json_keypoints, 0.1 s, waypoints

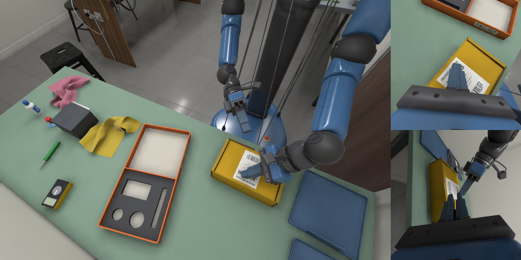R 503 28 112, 71 66 -25, 33 0 94, 9. L 643 86 88, 32 -56 -77, -87 -50 0, 0. Base. Camera 865 63 650, -44 -30 -85, -48 88 -6
{"right": {"points": [417.6, -51.0, 141.5, 498.3, 27.9, 98.3, 507.7, 27.8, 125.3]}, "left": {"points": [604.2, 153.2, 179.5, 634.1, 81.4, 87.5, 651.5, 91.4, 87.6]}, "base": [0.0, 0.0, 0.000]}

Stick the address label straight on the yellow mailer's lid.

{"right": {"points": [413.3, -60.1, 144.6, 494.3, 19.0, 102.2, 503.7, 18.8, 129.9]}, "left": {"points": [589.2, 153.4, 179.0, 619.4, 81.7, 87.1, 636.7, 91.7, 87.1]}, "base": [-0.1, -0.1, 0.000]}
